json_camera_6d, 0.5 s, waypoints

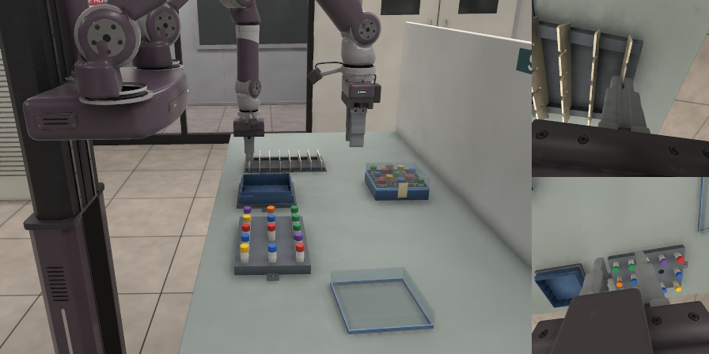R 189 -83 1005, 1 93 35, 1 35 -94, 36. L -52 -64 1510, 1 94 35, -100 1 0, 1. Base. Camera 510, -1 -93 -35
{"right": {"position": [0.189, -0.083, 1.005], "rotation": [1.000, -0.017, 0.004, 0.010, 0.354, -0.935], "gripper": 0.036}, "left": {"position": [-0.052, -0.064, 1.510], "rotation": [0.001, 0.351, -0.936, -1.000, 0.006, 0.001], "gripper": 0.001}, "base": [0.000, 0.000, 0.000]}

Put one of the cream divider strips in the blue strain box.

{"right": {"position": [0.189, -0.083, 1.006], "rotation": [1.000, -0.017, 0.005, 0.011, 0.353, -0.935], "gripper": 0.036}, "left": {"position": [-0.052, -0.091, 1.494], "rotation": [-0.006, 0.353, -0.936, -1.000, 0.007, 0.009], "gripper": 0.000}, "base": [0.000, 0.000, 0.000]}
